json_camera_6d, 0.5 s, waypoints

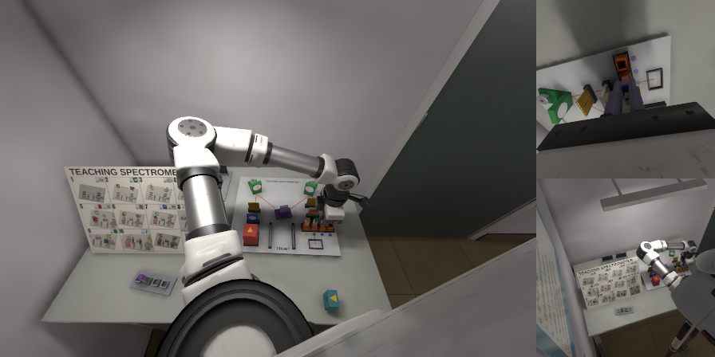R 192 140 651, 1 67 74, -5 74 -67, 12. Base. Head -20 48. Camera 654, 0 -67 -74
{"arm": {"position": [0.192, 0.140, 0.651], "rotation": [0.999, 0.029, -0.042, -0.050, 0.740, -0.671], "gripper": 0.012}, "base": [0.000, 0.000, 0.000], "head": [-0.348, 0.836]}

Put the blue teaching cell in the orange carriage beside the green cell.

{"arm": {"position": [0.192, 0.141, 0.651], "rotation": [0.999, 0.028, -0.043, -0.050, 0.738, -0.673], "gripper": 0.023}, "base": [0.000, 0.000, 0.000], "head": [-0.350, 0.837]}
